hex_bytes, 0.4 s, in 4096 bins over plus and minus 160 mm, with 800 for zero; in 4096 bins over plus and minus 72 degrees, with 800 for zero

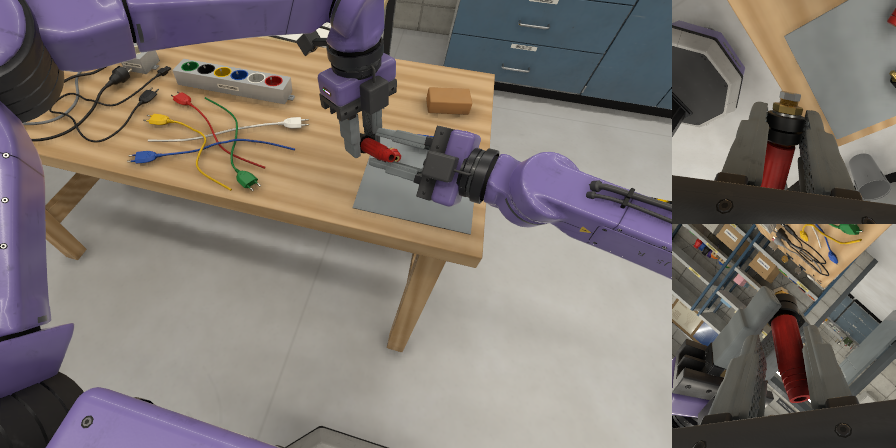R 69 373 402, -82 17 54, -22 78 -59, 32. L 40 388 433, 12 99 -5, 81 -7 58, 27. Camera 576, 0 81 58, 100 0 0

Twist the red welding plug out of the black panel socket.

8008387FC904801A05AA4800800800800800800FFD
